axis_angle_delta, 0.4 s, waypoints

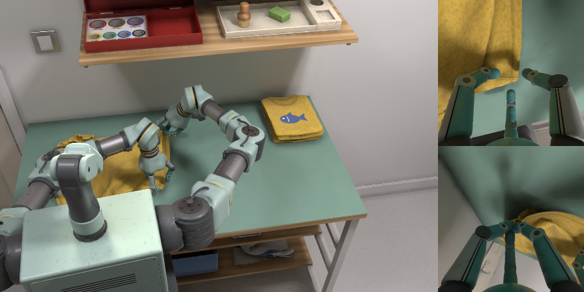R 676 -249 865, 37 40 -84, -84 52 -13, 1, tips 0 -6 147, 2 7 147, -11 4 141. L 473 -180 814, -1 -9 -100, 17 -98 9, 44, tips 0 31 147, 26 -15 146, -26 -15 147. Base. Camera -563 -117 1993, 69 -19 -70, -25 -97 1

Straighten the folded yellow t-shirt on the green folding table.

right position: 0.0 0.0 0.0; gripper: 2.4; thumb: 0.0 2.6 -1.8; index: -3.0 -2.3 -2.9; middle: 1.8 -0.8 -1.2
left position: 0.0 -0.1 -1.5; rotation: 0.83 -0.56 -0.08 0.4; gripper: 4.5; thumb: 0.0 0.0 0.0; index: 0.0 0.0 0.0; middle: 0.0 0.0 0.0
